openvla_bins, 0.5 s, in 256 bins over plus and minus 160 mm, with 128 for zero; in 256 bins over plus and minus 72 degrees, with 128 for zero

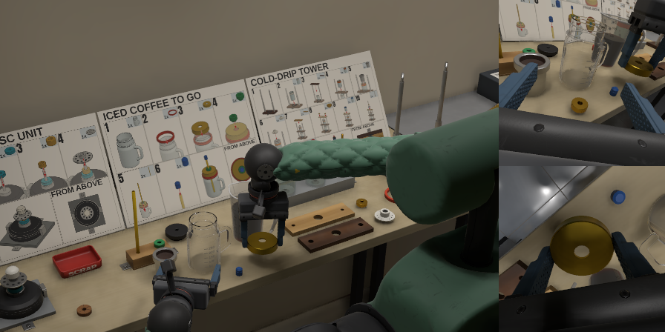R 30 174 1938, -1 87 49, -100 4 -9, 72. L -126 224 1812, 14 -40 90, 99 8 -12, 103. Base. Camera 1979, 1 -87 -50

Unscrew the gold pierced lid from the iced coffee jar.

128 159 147 128 135 132 143 127 129 127 129 129 128 240 128 128 128
